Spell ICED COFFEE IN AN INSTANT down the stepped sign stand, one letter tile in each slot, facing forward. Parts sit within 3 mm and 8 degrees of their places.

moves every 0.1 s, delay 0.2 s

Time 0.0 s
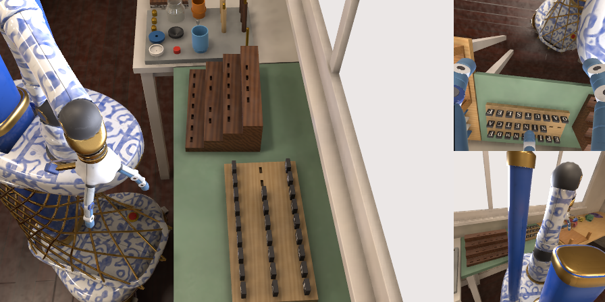C554 R439733390500600500533500594142t500418647i571541647m429541647e395647454

hold
B503496500
B512487500
B523476500
B531467500
B535463500
B534464501
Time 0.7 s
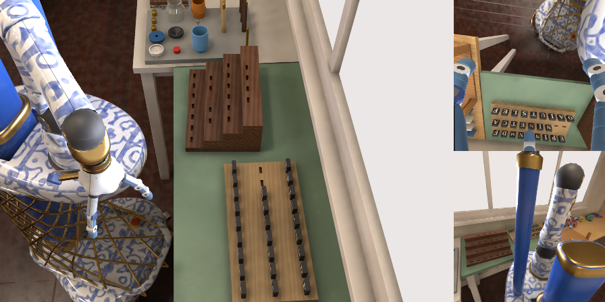C554 R442733381500600500533501594142t500418647i571541647m429541647e398647447

B528470501
B518480500
hold
hold
hold
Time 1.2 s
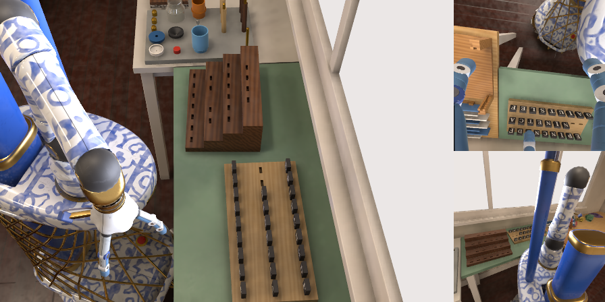C554 R450733362499600500533500594142t500418647i571541647m429541647e407647427

hold
hold
hold
hold
hold
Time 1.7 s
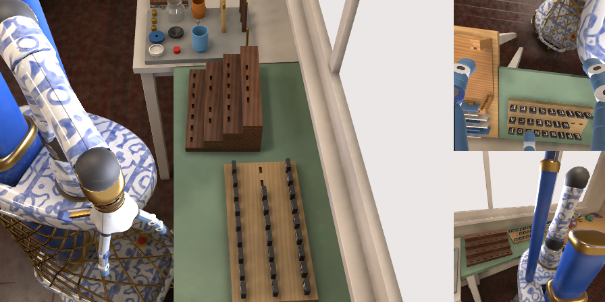C554 R450733363500600500533500594142t500418647i571541647m429541647e407647427

R501501501t500504500i496498500m504498500
R503502503500501500500t500510500i492495500m508495500
R506504506500502500500t500512500i490494500m510494500
R509505509500503500500t500510500i491495500m509495500
R512508512500504500500t500507500i491495500m509495500
R514510515500505500500t500506500i491495500m509495500
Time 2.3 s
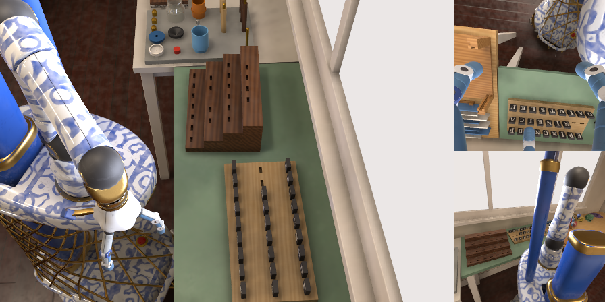C554 R452734365500600500535501594127t500429647i562536647m438536647e407647427

R517512517500507500500t500505500i491495500m509495500
R519512519501508500500t500506500i491495500m509495500
R520513520501509499500t500507500i491495500m509495500
R520513520500510499500t500508500i491494500m509494500
R519513520500511500500t500508500i490494500m510494500
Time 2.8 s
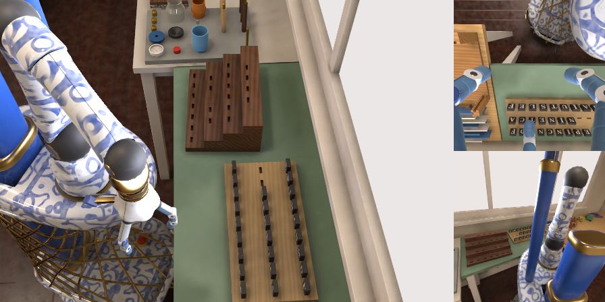C554 R460740373499600500546501589101t500438647i549528647m451528647e408647426

R519513519500511500500t500508500i490494500m510494500
R518512518501511499500t500508500i490494500m510494500
R517511517501510499500t500508500i489494500m511494500
R516511517500510500500t500510500i489494500m511494500
R516511516500510500500t500512500i489494500m511494500
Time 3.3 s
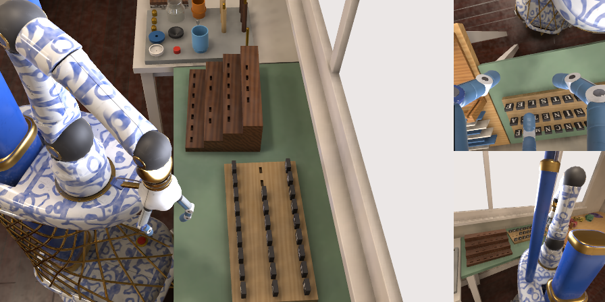C554 R470747383499600500562500578071t500451647i535520647m465520647e412647425

R516511516500511499500t500512500i489494500m511494500
R516510516500511499500t500513499i495497499m505497499
R515510516501510500500t500513499i496497499m504497499
R516511516501510500500t500503499i495497498m505497498
R516511515500511499500t500509496i484491493m516491493
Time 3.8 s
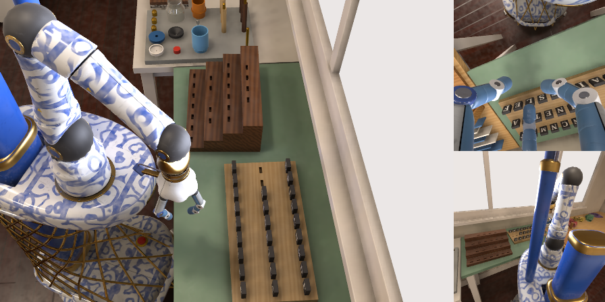C554 R478753391499600499576501565039t500468647i522513647m478513647e417647423

R515510516500511499500t500503500i499500500m501500500
R515510516500510500500t500503501
R516510516500510500500
R516511516500510499500t500501500i499500500m501500500
R515511516501510499500t500510496i487492494m513492494
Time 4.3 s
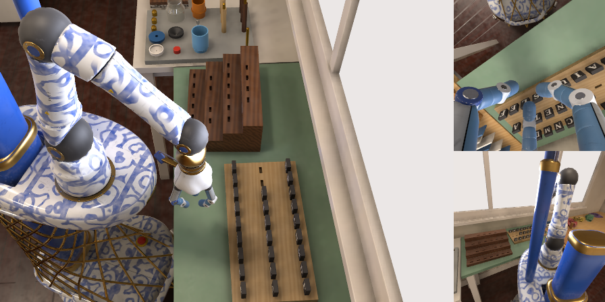C554 R487758399499600499587501550027t500475646i517510645m483510645e424648421

R516511516501511499500t500502499i498499499m502499499
R517512517500511500500t500500501i505502502m495502502
R518512518500510500500i509505504m491505504
R518512518500510500500t500498502
R518513518500510499500
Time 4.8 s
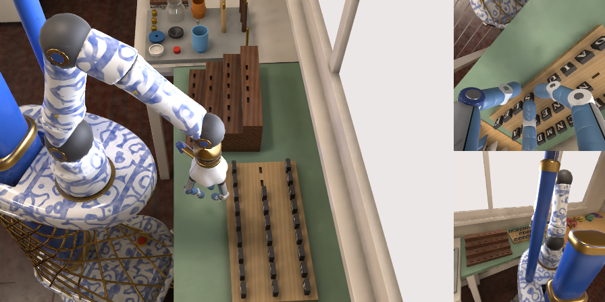C554 R495764408499600500595501532024t500478646i516509645m484509645e433650419

R518515519500510499500
R518516519500509499500
R518517518500509500500
R517518517500508500500
R515518516501506499500
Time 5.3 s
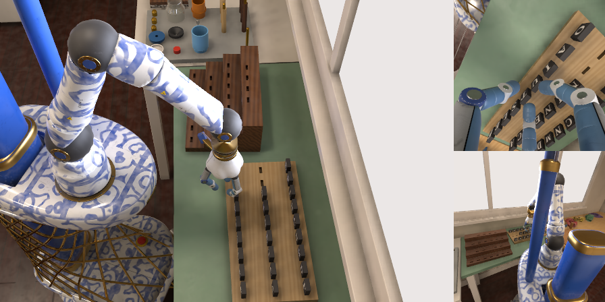C554 R505772417500600499599500515030t500477647i520511647m480511647e445654419

R513518513501504499500
R510518510500503499500
R507517507
R504516505500501499500
R502513501
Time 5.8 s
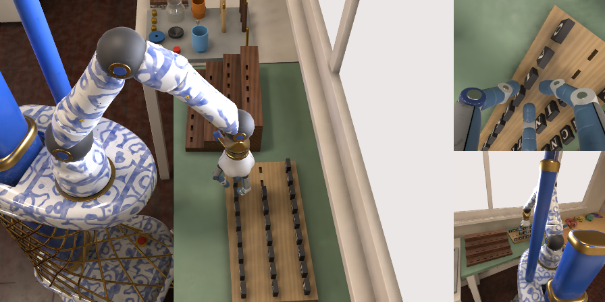C554 R512781424500600500600500506030t500477647i520511647m480511647e456659421

R500510500
R499507500500500500500
R500504500
hold
hold
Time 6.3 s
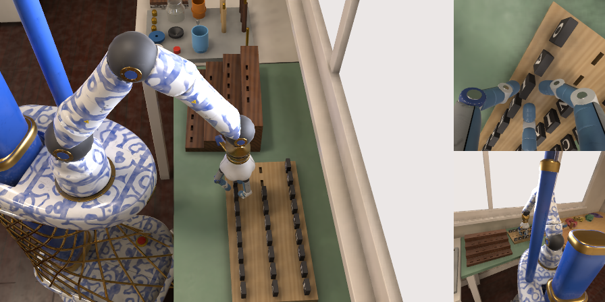C554 R513787425500600500600500505030t500477647i520511647m480511647e461662422

hold
R501504498
R503509496
R503513497
R502513499t500504500i497499500m503499500
R500510500t500506500i496498500m505498500
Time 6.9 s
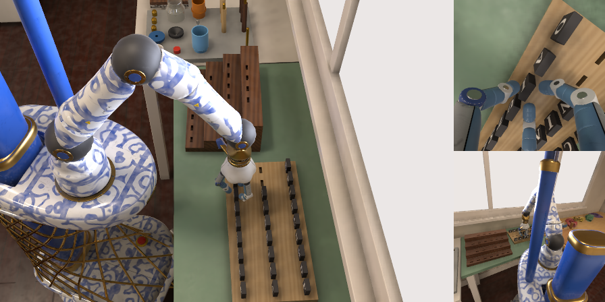C554 R514790424500600500600500505030t500477647i520511647m480511647e463664421

R500507500i495497500
Rt500506500i495497500m505497500
Rt500506500i495497500m504497500
Rt500501500i495497500m504497500
Rt500500499i500499499m505496499
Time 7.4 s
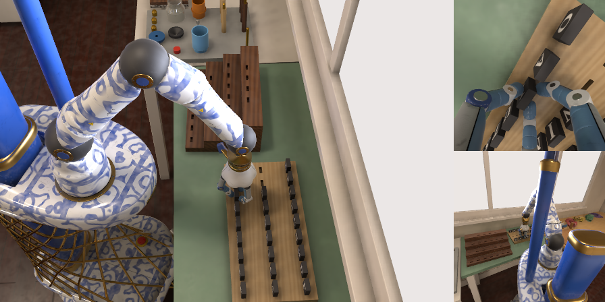C554 R514794424500600500600500505019t500483647i515509647m485509647e466666421

Rm506496499
Ri502500499m505496499
R500499500t500507497i493496497m504497497
R500494500t500512495i487492494m508494494
R500486500t500516493i483489491m512492491
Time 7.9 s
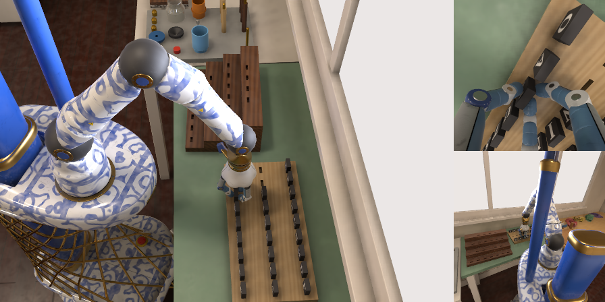C554 R514794424500600500600500505015t500482647i514508646m490507647e466666421

R500474503i488491493m510491492
R501464507i493491495m508491494
R501459517i495491496
R502461528i491491494m510491493
R503466539500500501500
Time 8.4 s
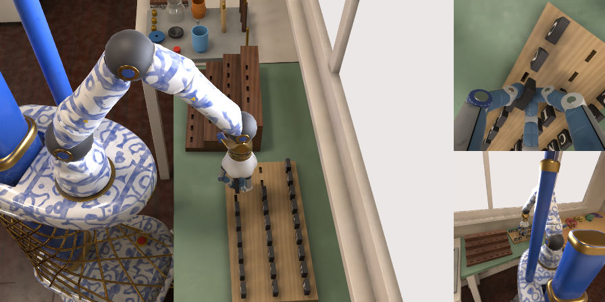C554 R514782426501600500600499505007t500484647i506507644m494507645e460662422

R503471545501501502500
R503477550
R503481552
R503484553500500502500
R504486554500501502500
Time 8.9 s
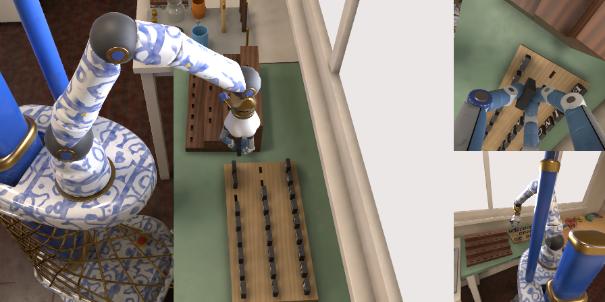C554 R516766448499600500600501504007t500484647i506507644m494507644e452657429

R504487555
R503487555500501501500
R503486555
R504487554501500501500
R503487553501501502500
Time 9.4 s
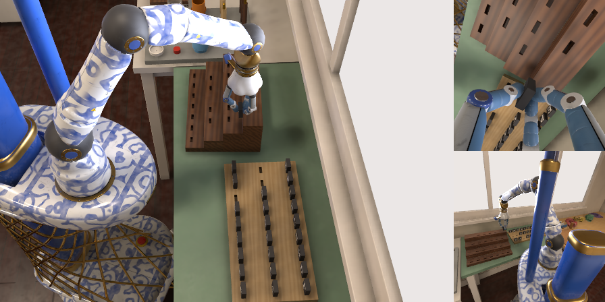C554 R518759476497600499600503502007t500484647i506507644m494507644e456661440

R503487554
R503487554
R503488554500500501500
R503488554
R503490553
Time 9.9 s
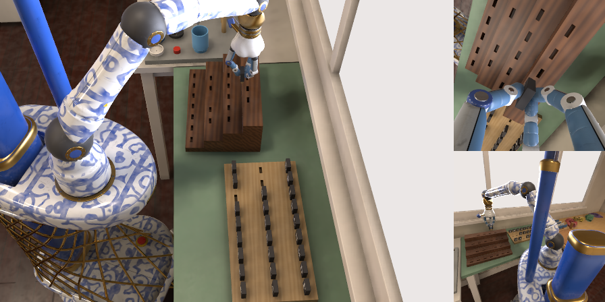C554 R520752504494600500600506501007t500484647i506507644m494507644e462669453

R503496547501501500500
R503505539
R502516525
R501522512
R500520503
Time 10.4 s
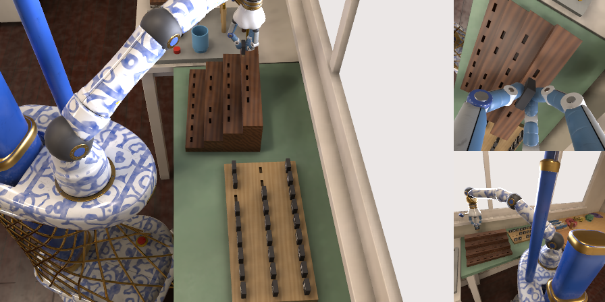C554 R522750528493600500600507500007t500484647i506507644m494507644e468686470

R500513500
R500506500
hold
hold
hold
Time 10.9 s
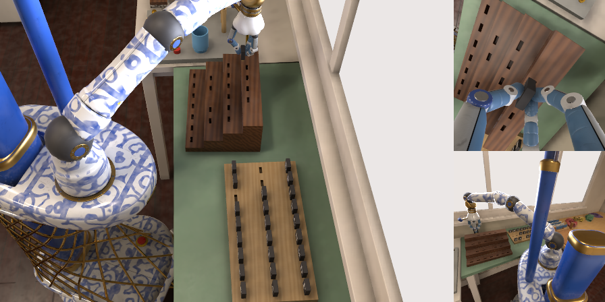C554 R522757530493600500600507500007t500484647i506507644m494507644e469690472

hold
R501495499
R503492497501500501500
R508499494
R511509491502501501500
R508514493
R503512497
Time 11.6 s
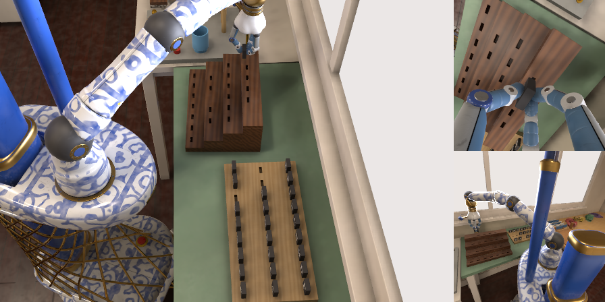C554 R523756529493600501600507500007t500484647i506507644m494507644e470690472

R500507500
R500503500
hold
hold
hold
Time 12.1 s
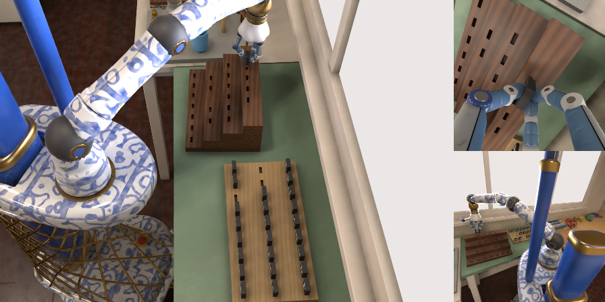C554 R525761527492600502600508499007t500484647i506507644m494507644e471691470

R500502500501500500500
R500504499
R500505499
R500505500
R500506500
R500506500
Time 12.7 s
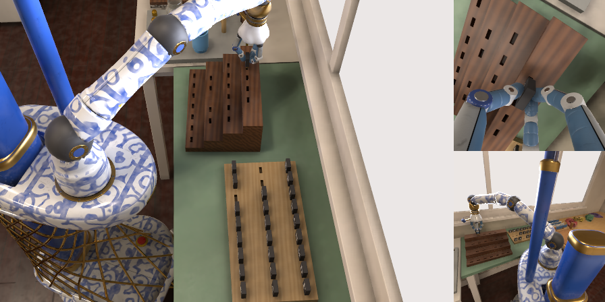C554 R525762527492600503600508500007t500484647i506507644m494507644e472691470

R500506499
R500505500
R500504500
R500503500
hold
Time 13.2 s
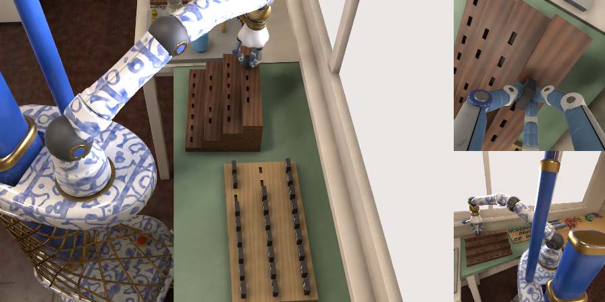C554 R525766527492600503600508500007t500484647i506507644m494507644e472692470

hold
Rt500509496i494494496m506494496
Rt500502499i499499499m502499499
R500501500t500499500i501500500m499500500
Rt500499500i501501500m499501500
Rt500498500i502501500m498501500
R500499500t500498500i502501500m498501500
R500493500t500494499i509504500m491504500
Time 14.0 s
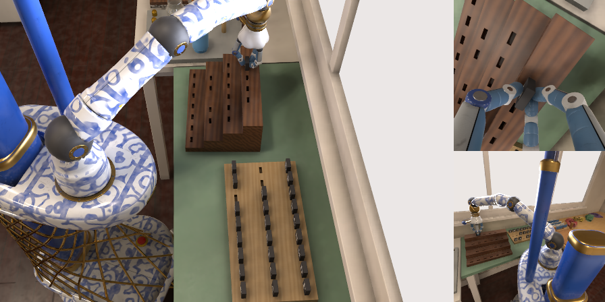C554 R525767527492600503600508500010t500482647i507508645m493508645e472692470

R500485499t500494499i510504501m490503501
R500475495t500497500i510503502m491503502
R502469490m494501502
R505473478t500501500
R508482467
